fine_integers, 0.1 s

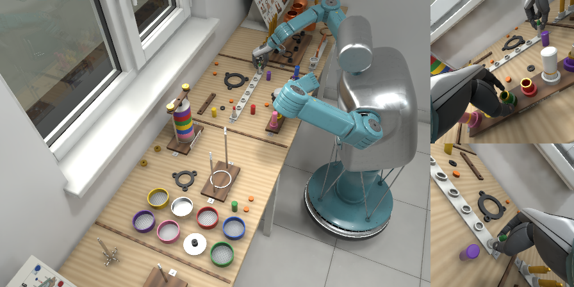R 552 -322 48, 0 0 -100, 100 0 0, 3, tips 15 33 124, 16 58 125, 6 43 72. L 427 -56 50, -3 -16 -99, -98 18 0, 24, tips 15 -20 124, 15 -74 125, 6 -44 74. Base. Camera 467 1139 1177, 15 -63 -76, -98 -17 -5
55227,-32208,4846,-22140,-22250,39,281,1529,3283,12408,1584,5801,12498,611,4326,7188,42666,-5568,5017,19233,-23096,1585,2445,1510,-1951,12404,1519,-7425,12516,644,-4368,7412,0,0,0

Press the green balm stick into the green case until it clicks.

55226,-32205,4998,-22188,-22202,39,0,1628,4702,11970,1792,4430,12011,611,4326,6896,42667,-5567,5171,19234,-23096,1588,2453,1530,-1987,12399,1519,-7421,12513,643,-4363,7363,-11,-18,1
